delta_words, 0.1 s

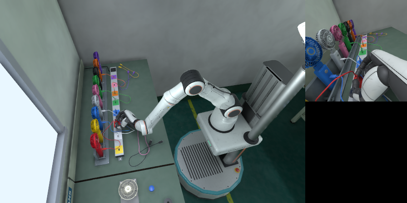R -272 1092 712, -80 60 -3, -5 -1 100, 1, tips 25 51 154, 26 82 157, 9 64 89, -14 61 79, -31 60 72. Base. Camera 1137, -1 77 64, 100 1 0

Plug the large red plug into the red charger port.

R right 1 down 2 close 1t501511496i502489495m500500500r500500500l501499500 B500500500
